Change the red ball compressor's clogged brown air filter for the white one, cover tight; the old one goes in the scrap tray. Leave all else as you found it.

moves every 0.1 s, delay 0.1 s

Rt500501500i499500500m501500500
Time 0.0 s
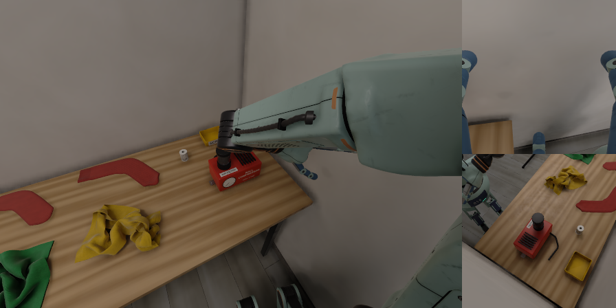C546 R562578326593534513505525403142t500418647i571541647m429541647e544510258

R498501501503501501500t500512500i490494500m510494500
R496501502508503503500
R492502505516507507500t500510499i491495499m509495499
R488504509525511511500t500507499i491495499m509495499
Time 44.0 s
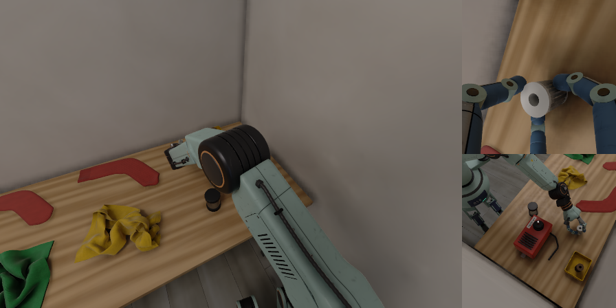C546 R445654400483567572515574435034t500476646i524512647m478510646e502559303

R505483497i489498496m511499497
R510476494i490498497
R520470489500502500500m511500497
R529469483500503499500t500502500
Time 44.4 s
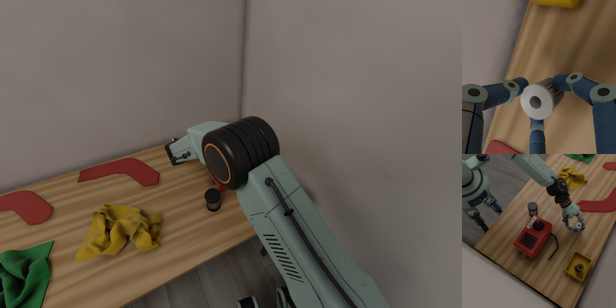C546 R449646398483567572515574435033t500478645i524512646m478510646e504553301

R536469479500504499500t500501500
R541470476500505500500i489498497
R544470475499505500500m511500497
R545471474499505500500i489498496
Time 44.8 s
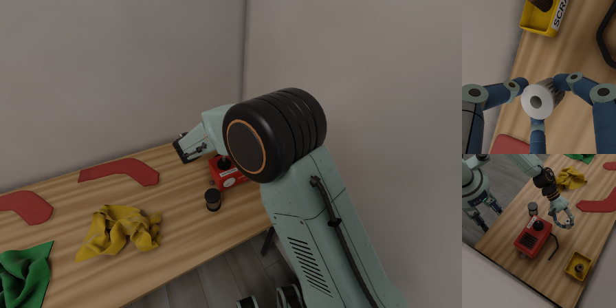C546 R462634390487567574512575435033t500478645i524512647m478511646e514537293

R544472474500505500500
R544472475500505499500
R542474476499504499500
R538479478499504500500t500500499
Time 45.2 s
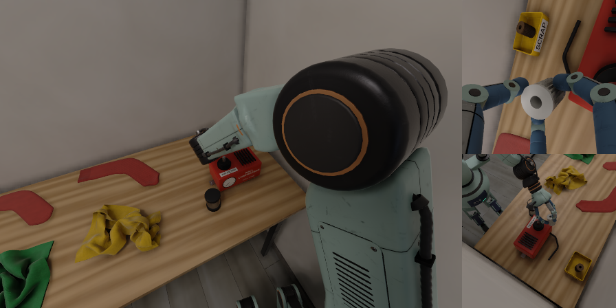C546 R483620377492567574507575434033t500478645i524513646m478511646e527523281

R529488483500504500500
R520496488t500499500i488499496
R511503494
R505506498
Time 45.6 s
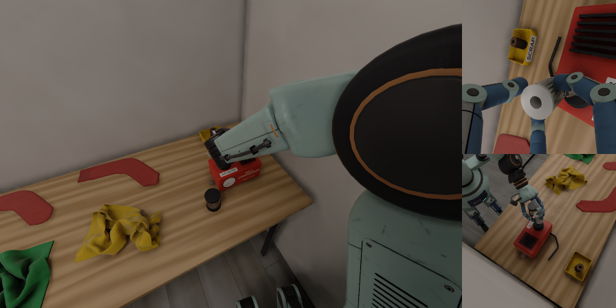C546 R495615370495566575504575434034t500477645i524513646m478511647e535516272

Rt500501500
hold
hold
R500501500497501499500
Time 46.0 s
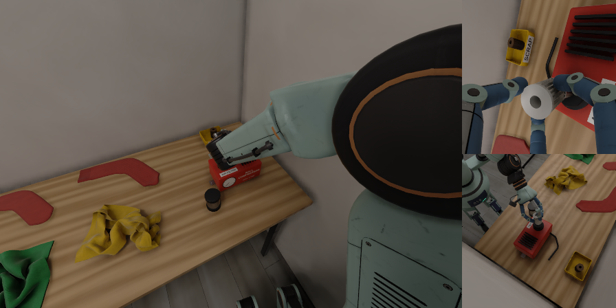C546 R495617370495567574504575434034t500477645i524513646m478511647e535516272

R500502501494501499500
R499502501491500499500
R499502501488499499500
R498504501487499499500
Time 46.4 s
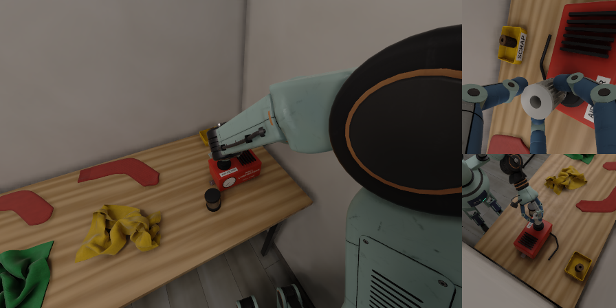C546 R495617370497574567505567426034t500477645i524513646m478511647e535516272

R498506501489500499500
R499509501493500499500
R500511500m512499496
R500513499
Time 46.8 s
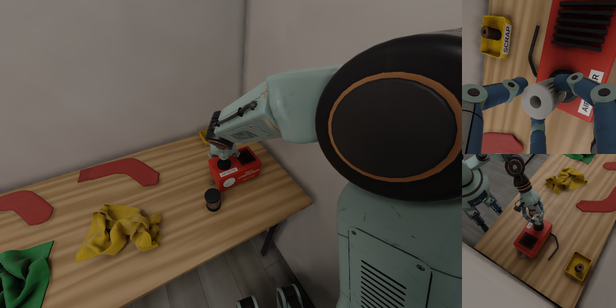C546 R495621370497582557506557418034t500477645i524513646m478511647e534518275

R500515499
R500514500
R500511501
R500506500
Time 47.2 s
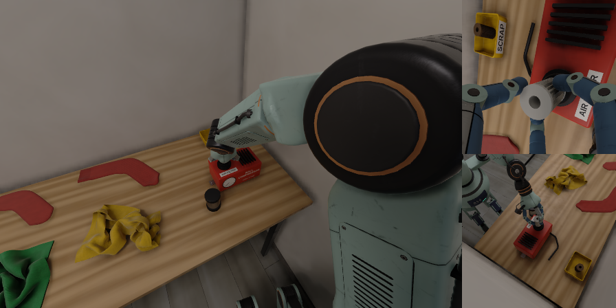C546 R495626370497582557506557418033t500477645i524513646m478510646e532519278

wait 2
Rt501500500i491499498m508499498
Ri497500499m503500499
Rt500499500i501501500m499501500
Rt500497500i503502500m498502500
Rt500495500i504503500m496503500
Rt500489500i509506500m490508500
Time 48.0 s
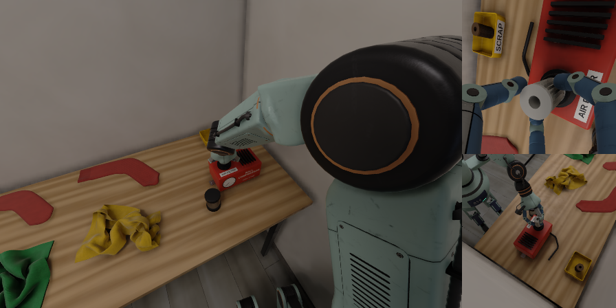C546 R495627370497582557506557418037t500476646i525513646m476510646e532520279

Rt500490500i506504500m492507500
Rt500493501m495505500
Ri500501500
hold
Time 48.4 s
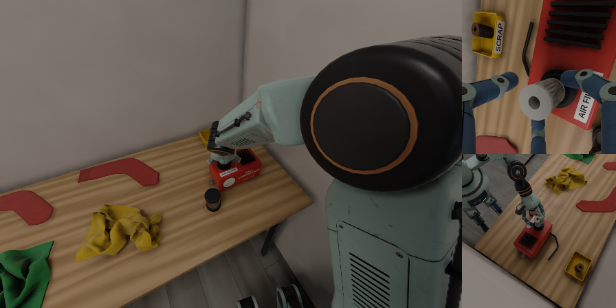C546 R495627370497582557506557418057t500464646i532518646m468518646e532520279

hold
R500496500
R500493499
R501491494
R501491488
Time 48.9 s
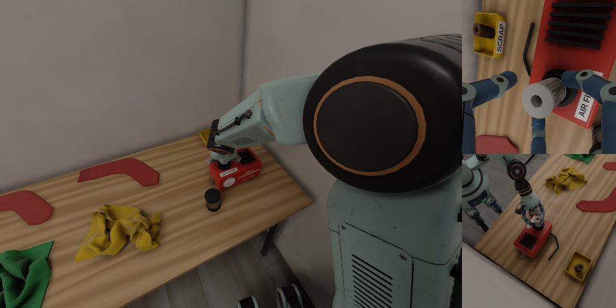C546 R495625370497582557506557418058t500463647i532519646m468518646e532519278

R502494482
R502498480
R501502484
R500505491
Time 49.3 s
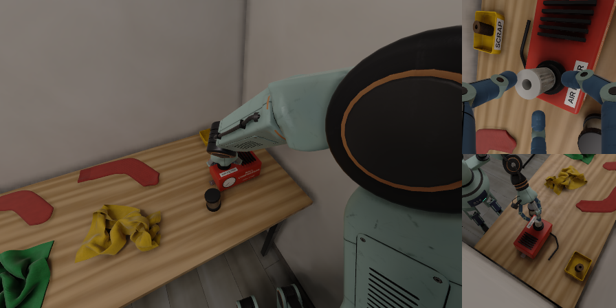C546 R495623363497582557506557418058t500463647i532519646m468518646e535516272

R500509496
R500512499
R500511499
R501509499
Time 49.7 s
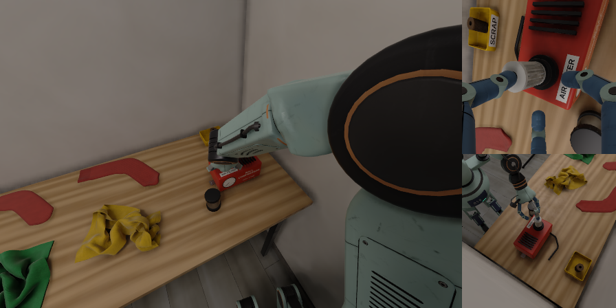C546 R495626361497582557506557418059t500462647i532519646m468518646e534516273

R501508500
R501508500t500506499
Rt500508499
Rt500509499
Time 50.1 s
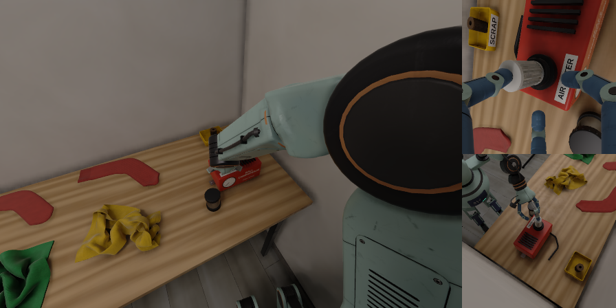C546 R495627360497581558506558419062t500457647i532519646m468518646e534516273

Rt500511499
Rt500512499
R500506501t500513498
R500504501t500513498
R501501500t500505499i507504500m493505500
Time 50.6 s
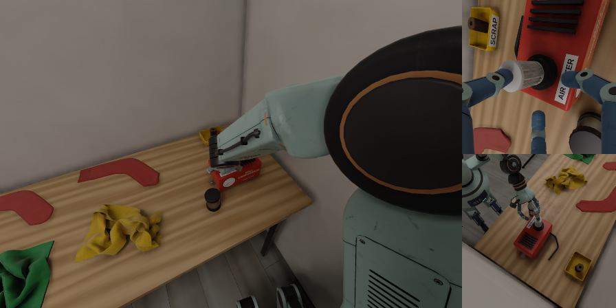C546 R495627361497581559506559419061t500458647i532519646m468518646e534516273

R501492498t500504499
R501483496t500502499
R499475493497499500500t500496500
R498473489495499499500t500493500
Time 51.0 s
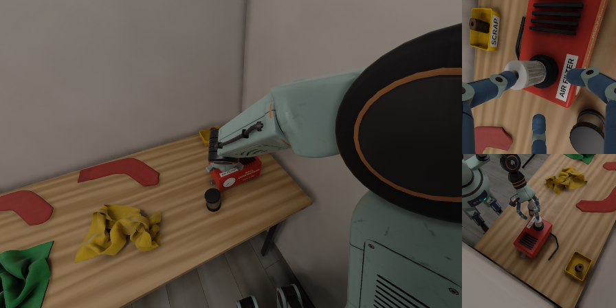C546 R496623359497582557506557418067t500463646i538522646m462522646e536515270

R494483484490498498500
R490497479484496497500t500496500
R486510475479495496500
R484521472476494496500
